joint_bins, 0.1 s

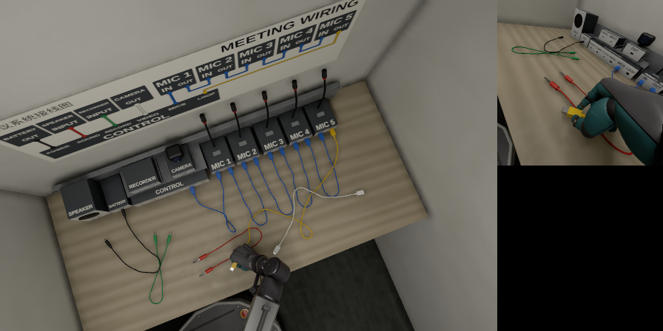R joints 47 70 88 40 -80 -77, 471 -274 40, -17 30 -94, 90 43 -3, 0, tips 16 39 121, 15 65 122, 7 32 76, -8 29 71, -16 29 62. Torso joints 699. Base. Camera 560 -367 1404, 17 -7 -98, -42 -91 0

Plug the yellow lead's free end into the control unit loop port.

127 128 126 130 137 139 0 128 128 128 128 128 128 128 128 128 128 128 128 128 128 128 128 128 128 128
